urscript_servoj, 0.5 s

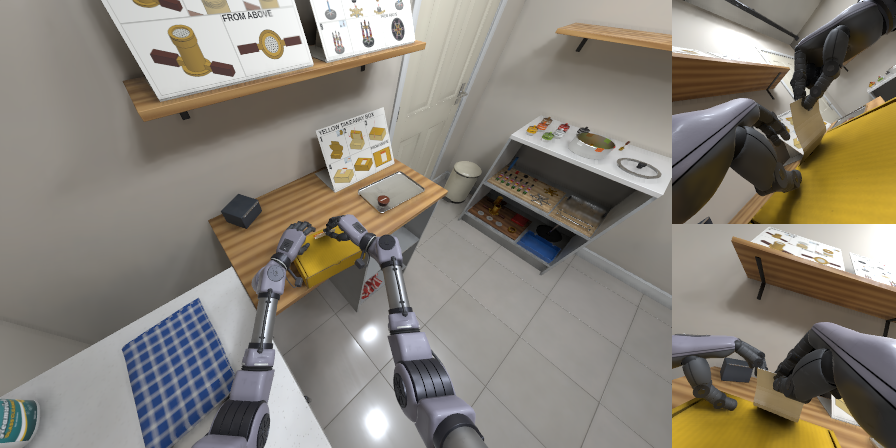R joints 38 -9 62 68 -47 -53, 714 29 162, 34 72 -61, 61 32 72, 0, tips 15 39 124, 21 50 126, 5 49 125, -12 43 56, -28 40 50. L joints 25 -7 77 54 -27 -58, 721 98 114, 70 -32 -64, -58 27 -77, 45, tips 16 -17 124, 23 -77 125, 5 -78 125, -14 -79 122, -35 -79 110. Torso joints 652. Base. Head 0 50. Camera 237 0 766, 64 0 -77, 0 -100 0
servoj([0.6664, -0.1636, 1.0880, 1.1925, -0.8288, -0.9293]) # right
rq_move(255) # right
set_thumb([0.015, 0.039, 0.124]) # right
set_index([0.021, 0.050, 0.126]) # right
set_middle([0.005, 0.049, 0.125]) # right
set_ring([-0.012, 0.043, 0.056]) # right
set_little([-0.028, 0.040, 0.050]) # right
servoj([0.4301, -0.1142, 1.3357, 0.9433, -0.4743, -1.0185]) # left
rq_move(135) # left
set_thumb([0.016, -0.017, 0.124]) # left
set_index([0.023, -0.077, 0.125]) # left
set_middle([0.005, -0.078, 0.125]) # left
set_ring([-0.014, -0.079, 0.122]) # left
set_little([-0.035, -0.079, 0.110]) # left
set_torso([0.652])
set_base([0.000, 0.000, 0.0000])
set_head([0.0017, 0.8730])

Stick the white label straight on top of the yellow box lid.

servoj([0.6791, -0.1721, 1.1015, 1.1601, -0.8342, -0.8915]) # right
set_thumb([0.017, 0.055, 0.119]) # right
set_index([0.020, 0.042, 0.123]) # right
set_middle([0.005, 0.045, 0.123]) # right
set_ring([-0.012, 0.043, 0.055]) # right
set_little([-0.028, 0.041, 0.050]) # right
servoj([0.4292, -0.1127, 1.3328, 0.9505, -0.4727, -1.0272]) # left
rq_move(111) # left
set_thumb([0.013, -0.008, 0.124]) # left
set_index([0.023, -0.076, 0.125]) # left
set_ring([-0.014, -0.078, 0.122]) # left
set_little([-0.034, -0.079, 0.110]) # left
set_base([0.000, 0.000, 0.0001])
